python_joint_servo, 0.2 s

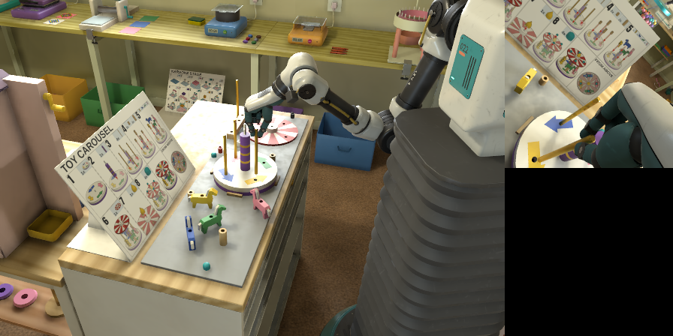R joints 9 5 119 -6 -89 12, 460 -281 1005, 5 -4 -100, 97 -24 6, 0, tips 15 37 125, 16 56 127, 6 44 67, -10 42 59, -21 40 54. Torso joints 449. Base. Camera 607 792 1652, -10 -81 -58, -99 12 0
arm.servo_j([0.159, 0.092, 2.079, -0.100, -1.554, 0.213])
arm.gripper.move(0.000)
arm.move_thumb(0.015, 0.037, 0.125)
arm.move_index(0.016, 0.056, 0.127)
arm.move_middle(0.006, 0.044, 0.067)
arm.move_ring(-0.010, 0.042, 0.059)
arm.move_little(-0.021, 0.040, 0.054)
torso.move(0.449)
base.move(0.000, 0.000, 0.000)

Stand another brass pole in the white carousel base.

arm.servo_j([0.147, 0.062, 2.056, -0.128, -1.521, 0.207])
arm.move_thumb(0.016, 0.044, 0.123)
arm.move_index(0.017, 0.049, 0.124)
arm.move_middle(0.006, 0.044, 0.068)
